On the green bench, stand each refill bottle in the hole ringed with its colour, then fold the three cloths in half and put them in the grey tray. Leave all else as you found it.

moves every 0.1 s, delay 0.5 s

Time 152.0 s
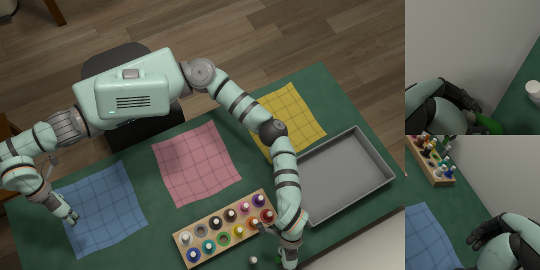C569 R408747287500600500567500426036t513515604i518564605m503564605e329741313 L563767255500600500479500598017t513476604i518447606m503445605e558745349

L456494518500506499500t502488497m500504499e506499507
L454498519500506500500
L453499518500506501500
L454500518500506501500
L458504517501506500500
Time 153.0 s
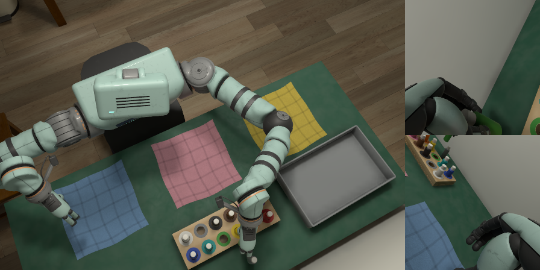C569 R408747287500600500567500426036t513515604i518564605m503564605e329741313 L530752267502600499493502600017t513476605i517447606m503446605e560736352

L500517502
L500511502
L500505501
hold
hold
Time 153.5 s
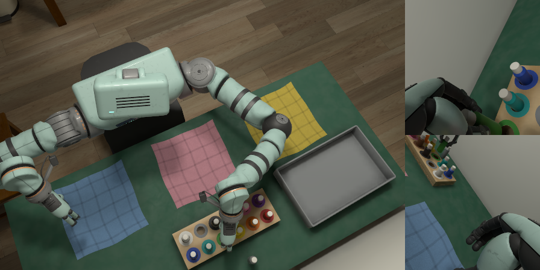C569 R408747287500600500567500426036t513515604i518564605m503564605e329741313 L520763271501600499497501600017t513476605i517447606m503446605e560741352

Lt500489497i500509497
hold
L501500502499500502500
L501503502499500503500
L501505502
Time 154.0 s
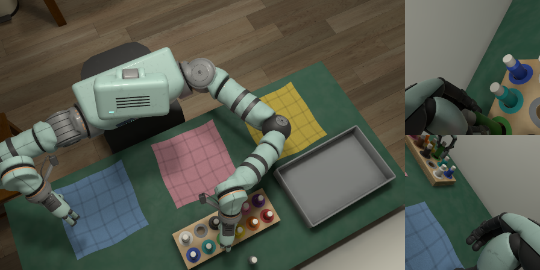C569 R408747287500600500567500426036t513515604i518564605m503564605e329741313 L520767271501600499497501600017t513476605i517447606m503446605e561744352

L501507502500500501500
L501509501
L500509501
L500507501
L500505502
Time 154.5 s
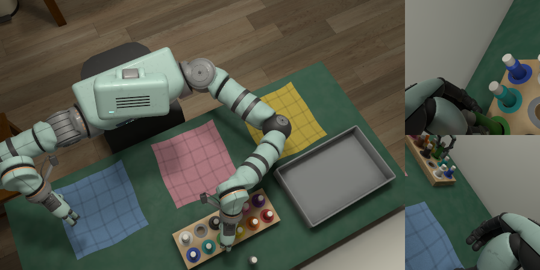C569 R408747287500600500567500426036t513515604i518564605m503564605e329741313 L520769271498600498497502600017t512476604i518447606m503446605e562745353

L500503502
hold
hold
hold
Lt501494499i499504499m500502499
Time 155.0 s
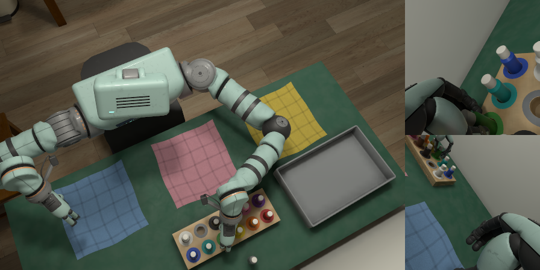C569 R408747287500600500567500426036t513515604i518564605m503564605e329741313 L520774271498600498497501600017t512476604i518447606m503446605e562749354

Lt501500500i500501500m500501500
Lt500501500i500499500m500499500
Lt500501500i500498500m500498500
Lt500501500i500498500m500497500
Lt500502500i500497500m500497500
Lt500508499i500491499m500492500
Lt500507499m500494500
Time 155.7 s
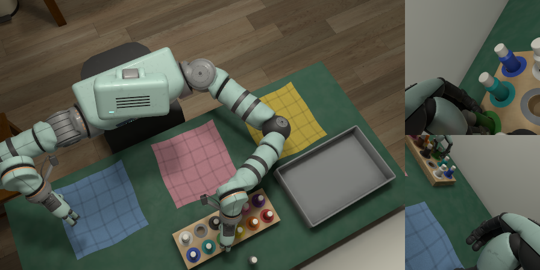C569 R408747287500600500567500426036t513515604i518564605m503564605e329741313 L520775271498600498497501600018t513477605i518447606m503446605e562749354

Lt500505500
hold
hold
hold
L500493501
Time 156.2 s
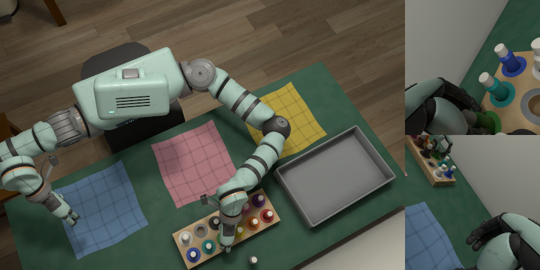C569 R408747287500600500567500426036t513515604i518564605m503564605e329741313 L520775271498600498497501600026t513480605i518442606m503441605e562749354

L500487501
L501478501
L501471501t500502500i500498500m500497500
L503467499t500503500i500497500m500496500
L508468495500499500500
L520478487500497499500
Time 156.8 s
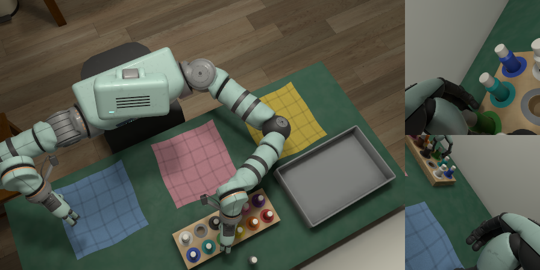C569 R408747287500600500567500426036t513515604i518564605m503564605e329741313 L520774271498600498497501600037t513486605i518436605m503437605e562749354

L531489479500496499500
L538496474500495499500
L538501474500495499500
L530508479500496499500
L521513486
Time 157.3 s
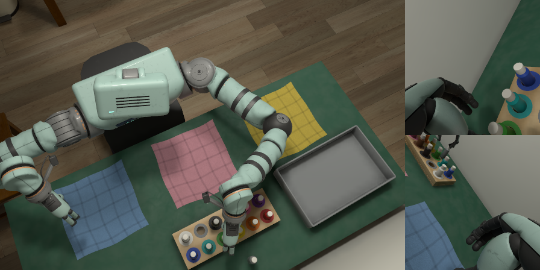C569 R408747287500600500567500426036t513515604i518564605m503564605e329741313 L521759269498600499497501600042t512488605i518434605m503433605e561740352

L511513493499499499500
L505511499
L501506502
hold
hold
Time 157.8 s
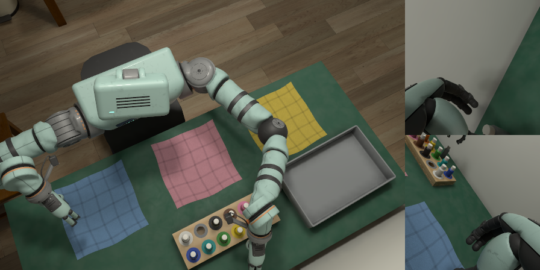C569 R408747287500600500567500426036t513515604i518564605m503564605e329741313 L539759256499600500489500599043t512488605i518433605m503433605e556740347

L500502501
L500507501
L500513501501500500500
L501517502
L501518502
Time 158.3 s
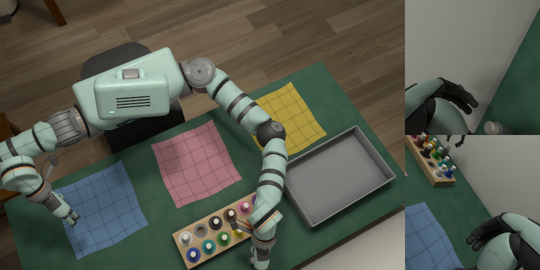C569 R408747287500600500567500426036t513515604i518564605m503564605e329741313 L542764254500600500488500599043t512488605i518433605m503433605e556743347

L500518502
L499514502
L500509501
L500504501
hold
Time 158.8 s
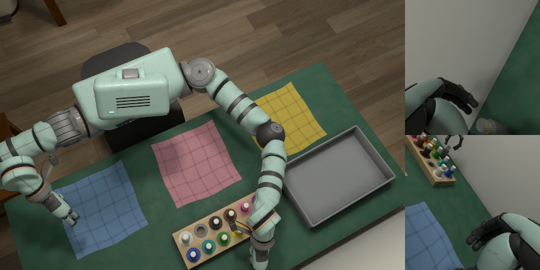C569 R408747287500600500567500426036t513515604i518564605m503564605e329741313 L542770254500600501488499599043t512488605i518433605m503433605e556746347

hold
Lt500496500i500502501m500503500
Lt500494500i500505501m500505500
Lt500494500
Lt500495500i500506500m500505500
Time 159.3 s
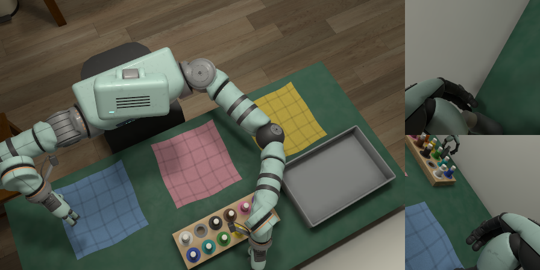C569 R408747287500600500567500426036t513515604i518564605m503564605e329741313 L542777254500600500488500599043t512488605i518433605m503433605e557750348

Lt500495500i500507500m500505500
Lt500495500i500507500m500505500
Lt500495500i500507500m500505500
Lt500495499i500507499m500505500
Lt500495499i500507499m500505500
Lt500500499i499502500m500505500
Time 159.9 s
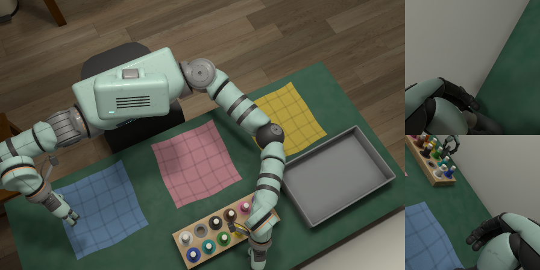C569 R408747287500600500567500426036t513515604i518564605m503564605e329741313 L542777254500600500488500599030t513482605i518439606m503439605e557749348

Lt500498500i499502500m501500500
Lt501493498i499504498m500500499
Lt501488498i500507498m500501499
Lt501491498i500506498
Lm500503499
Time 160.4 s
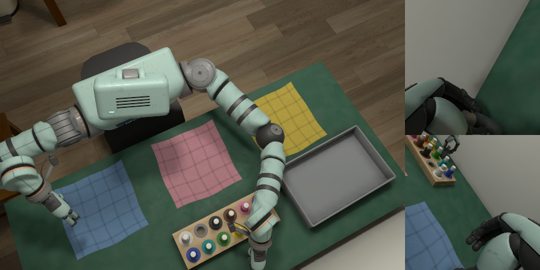C569 R408747287500600500567500426036t513515604i518564605m503564605e329741313 L542777254500600500488500599019t512478605i518447606m503446605e557749348

Li499507498
Lt501492498
hold
Lt501491498
hold
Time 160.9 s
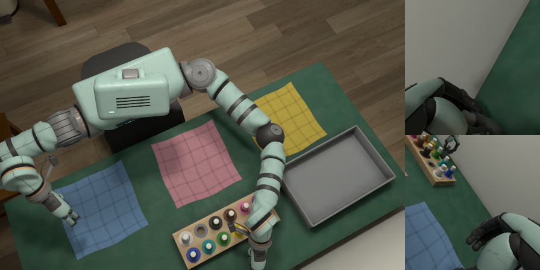C569 R408747287500600500567500426036t513515604i518564605m503564605e329741313 L542777254500600500488500599018t513477604i518448606m503445605e557750348

L500494502t501490498
L500488502
L500479502i500507498
L500472501t501490497
L500466501
L499463502i499508497
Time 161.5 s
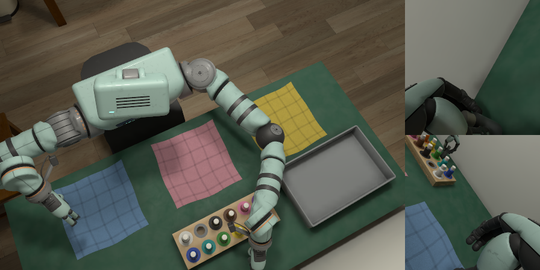C569 R408747287500600500567500426036t513515604i518564605m503564605e329741313 L542777254500600500488500599018t513477604i518448606m503446605e557749348

L494464505m500503499
L487468509500502500500t501489497
L475477516500505500500
L465487522500508500500
L459494525500510500500
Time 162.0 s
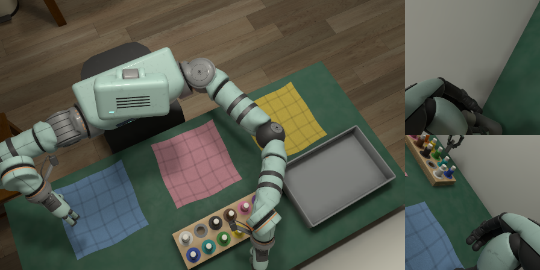C569 R408747287500600500567500426036t513515604i518564605m503564605e329741313 L542765254500600500488500599017t513476604i518448606m503446605e556743346

L456498525500511501500
L456499526500511501500
L457500526501511501500
L461504523501510501500
L467509519501508501500
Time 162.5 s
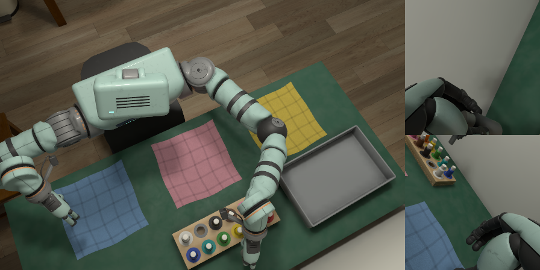C569 R408747287500600500567500426036t513515604i518564605m503564605e329741313 L532752260500600500495500600017t512477604i518448605m503446605e556737347

L477516514501505501500
L486521509
L494523505500501500500
L498523503
L500518502
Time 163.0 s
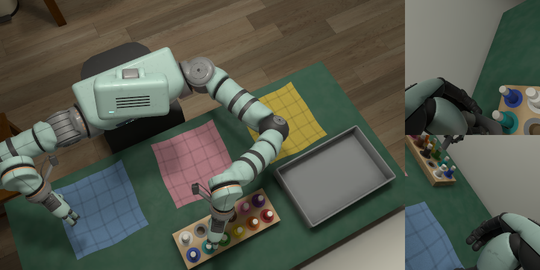C569 R408747287500600500567500426036t513515604i518564605m503564605e329741313 L509752273500600500515500599017t512477604i518448605m503446605e557737348

L500511502500500501500
L500505501
Lt500489497
hold
hold
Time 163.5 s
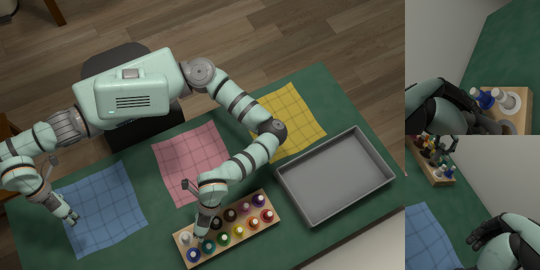C569 R408747287500600500567500426036t513515604i518564605m503564605e329741313 L501764277500600501519499598017t512477604i518448605m503446605e557743348

L501500502500500499500
L501503502499500498500
L500506502
L500508502
L500508501
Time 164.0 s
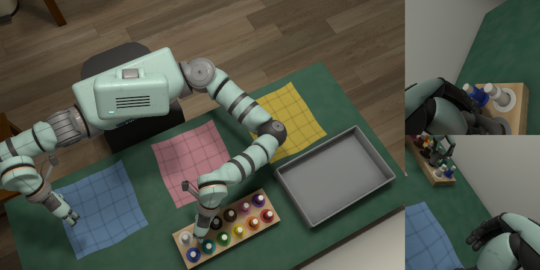C569 R408747287500600500567500426036t513515604i518564605m503564605e329741313 L501768277499600501519500598017t512477604i518448605m503446605e558746349

L500508501
L501508501
L501506501
L500502501
hold
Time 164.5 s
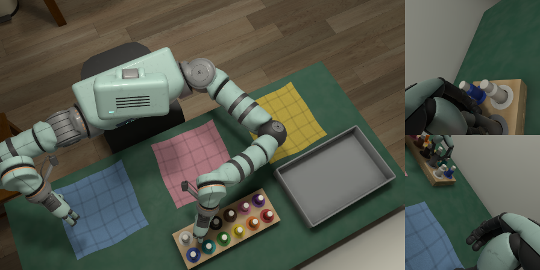C569 R408747287500600500567500426036t513515604i518564605m503564605e329741313 L501771277501600500519500598017t512477604i518448605m503446605e558747349

hold
hold
Lt501495499i500504499m500502499
Lt500501500i500501500m500501500
Li500499500m500499500
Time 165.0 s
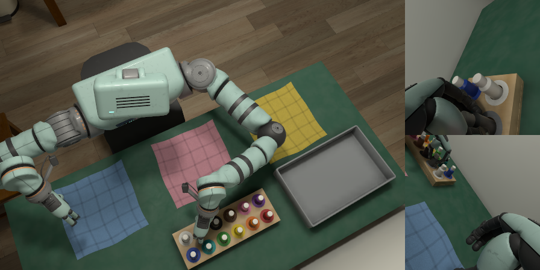C569 R408747287500600500567500426036t513515604i518564605m503564605e329741313 L501775277501600500519500598017t512477604i518448605m503446605e558750349

Lt500501500i500498500m500498500
Lt500501500i500497500m500497500
Lt500502500i500497500m500497500
Lt500507500i500491500m500493500
Lt501506500
Lm501495500
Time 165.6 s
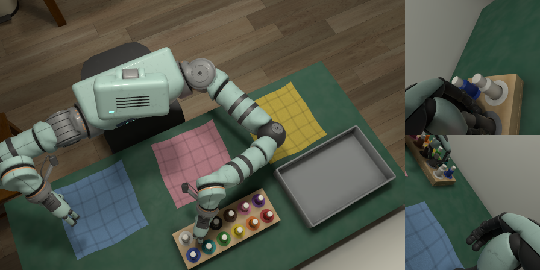C569 R408747287500600500567500426036t513515604i518564605m503564605e329741313 L501775277501600500519500598020t512479604i518447606m503445605e558750349

hold
hold
hold
hold
hold
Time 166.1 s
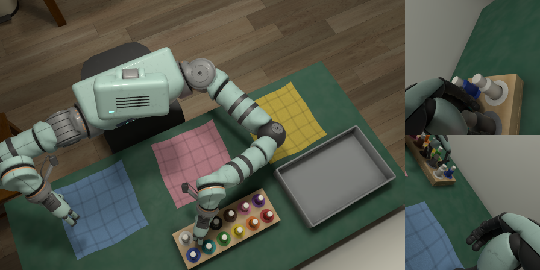C569 R408747287500600500567500426036t513515604i518564605m503564605e329741313 L501775277501600500519500598034t512484604i518438606m503438605e558750349

L500495502
L500490502
L501482501
L501475501
L500472502
L499470502
L494473505500498500500
L487477509500495500500
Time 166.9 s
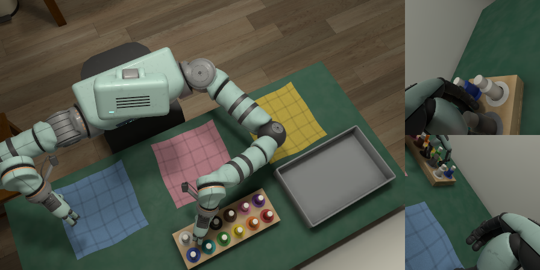C569 R408747287500600500567500426036t513515604i518564605m503564605e329741313 L501773277501600500519500598036t512485604i518437606m504436605e558749349

L482485512500493501500
L481492513500492501500
L485496511500493501500
L491497507500496501500
L496498504500498500500
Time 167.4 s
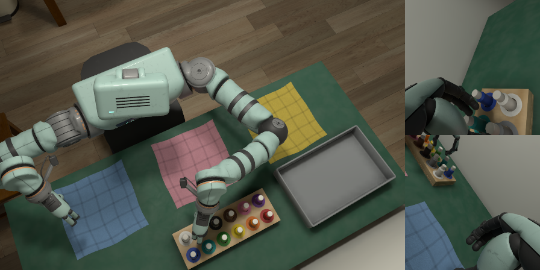C569 R408747287500600500567500426036t513515604i518564605m503564605e329741313 L500759278501600500518500598036t512485604i518437606m504436605e557739348

hold
hold
hold
R500499502 L500500501
hold
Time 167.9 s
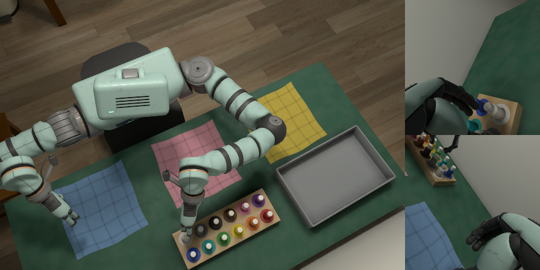C569 R408747287500600500567500426036t513515604i518564605m503564605e329741313 L492755283500600500506500600036t512485604i518437606m504436605e554732346

R500499501e499496502 Le499503501
Re498493504 Le499500503
R500499502e497491506 L500499502e498498504
Re496490506 Le498499505
Re496488507 Le497496506
Re496487508 Le497495507
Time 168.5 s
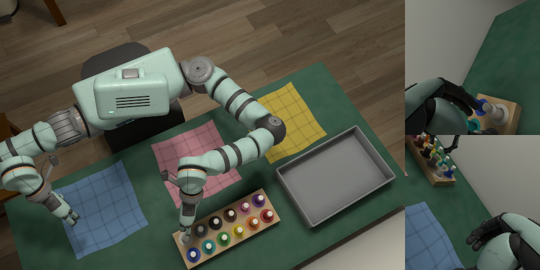C569 R408747287500600500567500426036t513515604i518564605m503564605e329741313 L491756283500600500505500600036t512485604i518437606m504436605e553731345

Re496486508 Le496495507
Re496484508 L501500501e496494508
Re496484508 Le496494509
Re496484507 Le495494509
Re497483507 Le494493509
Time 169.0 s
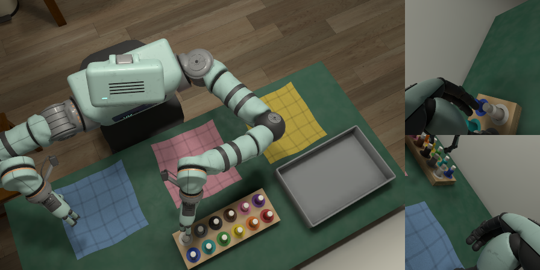C569 R408747287500600500567500426036t513515604i518564605m503564605e327736317 L491755283500600500506500600036t512485604i518437606m504436605e552729348

Re497483507 Le494492509
Re498483506 Le494491509
Re498485505 L501499501e494491508
R500498502e499487504 Le493492508
Re500488504 L500498501e493491508
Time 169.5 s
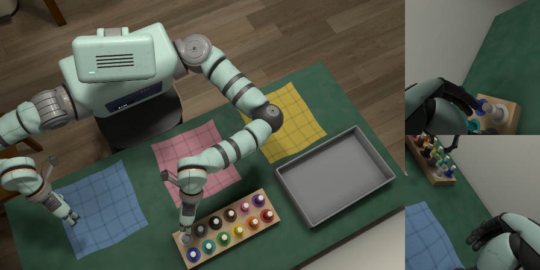C569 R408747287500600500567500426036t513515604i518564605m503564605e325728322 L491756283500600500506500600036t512485604i518437606m504436605e550724353

R500497501e500490504 Le493490508
Re501493503 Le493491507
Re501495503 L501498502e494492506
R501498502e501497502 Le495494505
Re501498501 Le496495503
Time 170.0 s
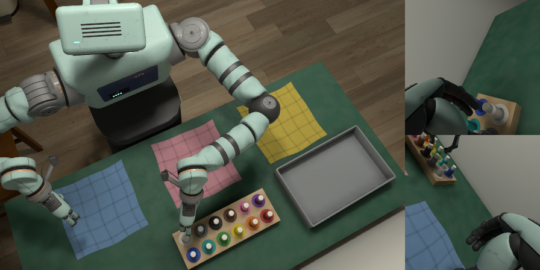C569 R408747287500600500567500426036t513515604i518564605m503564605e323720326 L491756283500600500506500600036t512485604i518437606m504436605e547719357

R500497501e501498501 Le497496502
L500497501
hold
hold
hold
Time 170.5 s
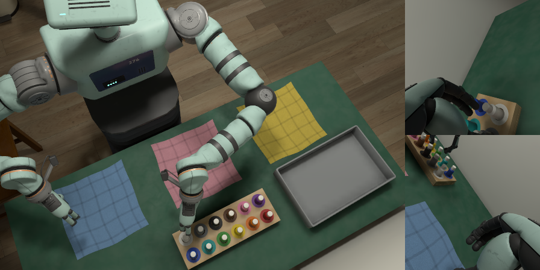C569 R408747287500600500567500426036t513515604i518564605m503564605e323716328 L491755283500600500506500600036t512485604i518437606m504436605e544714361

hold
R499500502500501500500 L497497504500499500500
R497502502500502500500 L492498507500497500500
R495506501500503500500 L484499511500495500500
R493509500500504500500 L477500515500494500500
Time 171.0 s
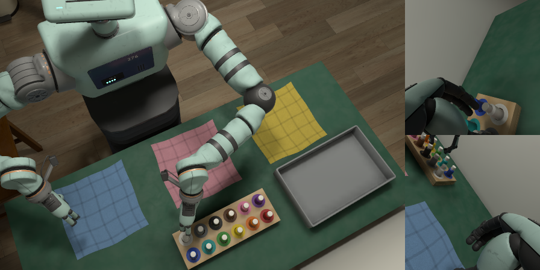C569 R408747287500600500567500426036t513515604i518564605m503564605e323716328 L491756283500600500505500600036t512485604i518437606m504436605e543713362

R490513500500505500500 L471501519500492500500
R488517499499507500500 L466501521499490500500
R487520499499508500500 L464503521500489500500
R486522499500508500500 L464505521500489500500
R485523499500508500500e499520520 L464509520500489500500
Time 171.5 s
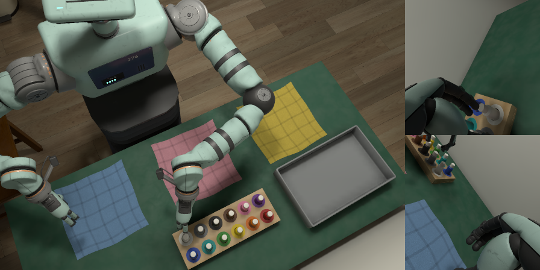C569 R406749287500600500565500424036t513515604i518564605m503564605e323717330 L487756285500600500501500600036t512485604i518437606m504436605e542713361

R486523499499508500500 L464512519500490500500
R490521500499507500500 L464514518500490500500
R494519501500505500500 L465516516500489501500
R496517501 L466517515500489501500
R497516500 L467518514500490500500
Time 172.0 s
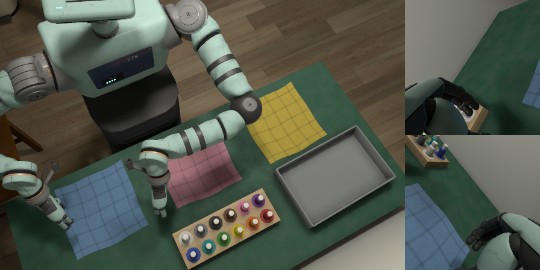C569 R400760286500600500554500416036t513515604i518564605m503564605e321725338 L469758296500600500483500599036t512485604i518437606m504436605e532714354

R499515501 L473519512500492500500
R500515501 L481520509500494500500
R501514501 L490521506
R501513501 L497521503
R501509502 L500517502
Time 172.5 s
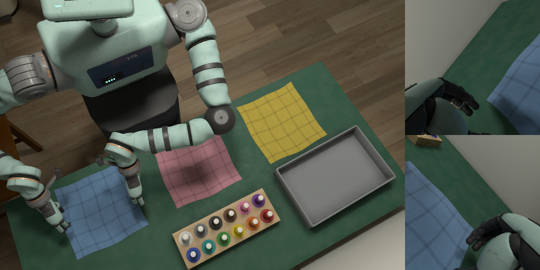C569 R394772285500600500545500411036t513515604i518564605m503564605e322733346 L449767305500600500463500593036t512485604i518437606m504436605e513719348

R500505501 L500511502
R500501501
hold
L501498501
hold
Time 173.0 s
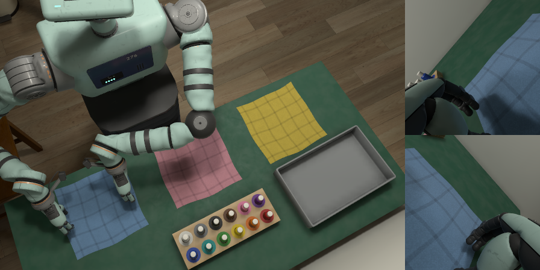C569 R394781285500600500545500411036t513515604i518564605m503564605e323739350 L440780308500600500455500589036t512485604i518437606m504436605e501726348

hold
hold
hold
R501497501
hold
hold
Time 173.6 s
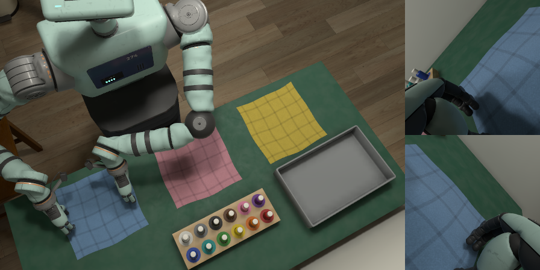C569 R394783285500600500545500411036t513515604i518564605m503564605e324740350 L440783308500600500455500589036t512485604i518437606m504436605e501727349

hold
R500501501 L500501501
R500504501 L500504501499499500500
R500506501 L500506501
R500506501 L500506501
R500505501 L500505501500500501500
R500504501 L500504501
R500502501 L501503501
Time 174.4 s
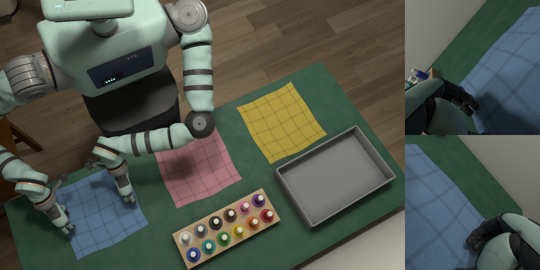C569 R394784285500600500545500411036t513515604i518564605m503564605e324740350 L440784308500600500455500589036t512485604i518437606m504436605e501728349

Li500499500
R500502501
hold
Rt500502500i500498500m500498500 Lt500498500i500502500m500502500
Rt501511498i500493499m500497499 Lt501489499i500506499m500503500
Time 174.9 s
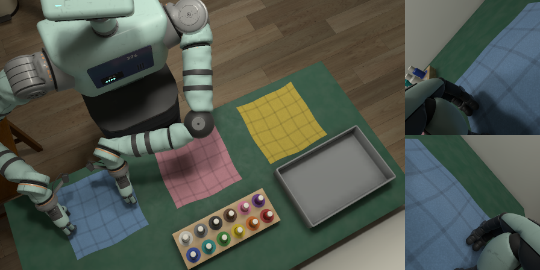C569 R394786285500600500545500411036t513515604i518564605m503564605e325741351 L440786308500600499455500589036t512485604i518437605m504436605e500729350

Rt502524494i499485497m500492498 Lt502478495i499514497m500507499
Rt503533489i499479494m500489497 Lt503469490i499520494m500510497
Rt504532487i499479493m500488497 Lt504467487i499519494m500513496
Rt502516493i500484495m500491498 Lt502482493m500513498
Rt500506499i500491498m500496500 L499500504t498520507i501488504m500500503
Rt500499502i500494500m500500502 Li501487504m500495504
R500500502500500501500t499497502i500495499m500500501 Lt499517506m500496504
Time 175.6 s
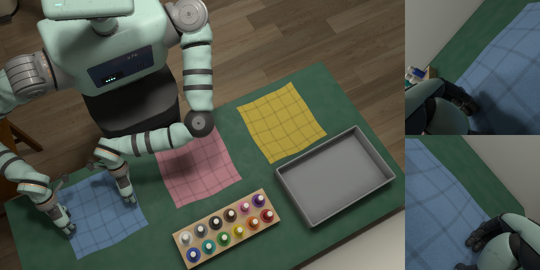C569 R394787285500600500545500411018t513528602i517557604m503559604e325741351 L440786308500600499455500589021t513475603i517446604m504437605e500729350

Rt499494503i500497500m500501501 Lt500509502i501491503
Rt499489503i500502501m500503501 Lt500507501
Rt499487504i500506502m500505502 Lt500507501i501495501
Rt499489503i500507502 Lt500506501m499497502
R500501501t500491502i500508502m500505502 Lm499497501
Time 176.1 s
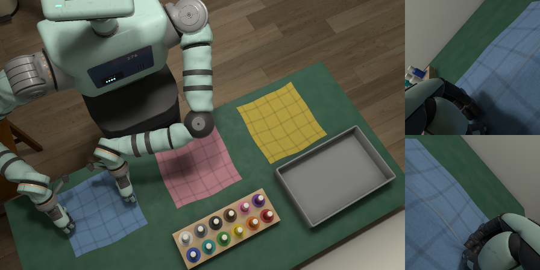C569 R394787285500600500545499411001t514538600i518552604m503552604e325741351 L440787308500600499455501589015t513472603i517446604m504444604e500729350

Rt500491501i500508501m500505501
Rt500490501i500509501m500505501 Lt500504500
Rt500490501m500505501 Lm500496501
Rt499490501i500508501m500505501 Li500497500
Rt500497501i500502501m500500501 Lt500499501i500502500m500500501
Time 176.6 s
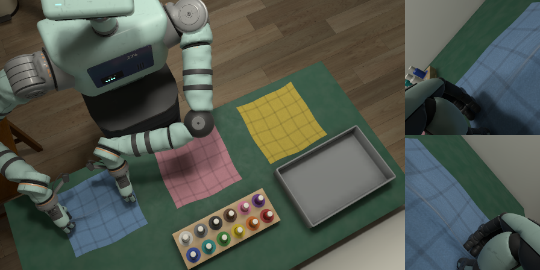C569 R394787285500600500545500411012t513528604i518552605m503554605e325742351 L440786308500600499455501589023t513478604i518442606m503444606e500729350

Rt501509498i500495499m500498499 Lt500494499i499505499m500502499
Rt502523493i500486496m500493498 Lt502480494i499515496m500507498
Rt504535484i499478491m500489496 Lt504467486i499523491m500512495
Rt503527486
Rt502515493i500487495 Lt502484493i499510496m500506498
Rt502508497i503492498m500497500 Lt500493498i499506499m500501501
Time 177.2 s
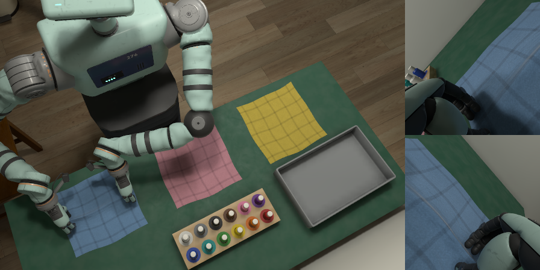C569 R394787285500600500545500411022t513522604i517557605m503557605e325742351 L440786308500600499455501589024t513479604i518441605m503444605e500729350

Rt502507498 Lt500494498i499505499
Rt501506498i501492498 Lt501495498i500506499m501502500
Rt501508497i500490497m501496499 Lt501493498i500507499
Rt501512495i500488496m501495498 Lt501489496i500510497m500504499
Rt502516492i500485494m501493497 Lt502485493i499513495m500506498
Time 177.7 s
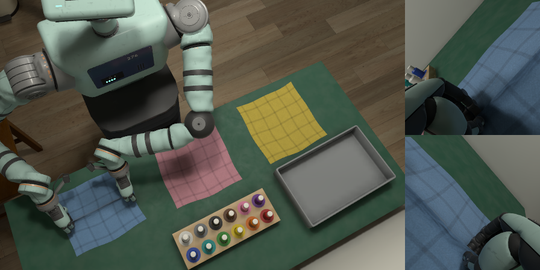C569 R394787285500600500545500411000t512538600i514549603m503550603e325742351 L440787308499600499454500589000t514464601i518453602m503453602e500729350

Rt504525485i499479490m500490496 Lt504474484i499521489m500510495
Rt504526483i498478489m500489495 Lt504473483i499522488m501511495
Rt504527483i498477489 Lt504472483
Rm500489495 Li499522488
Ri499476488 Lt504472482i499523488
Rt504528482m501488494 Lt504472482m500512494
Ri499475487
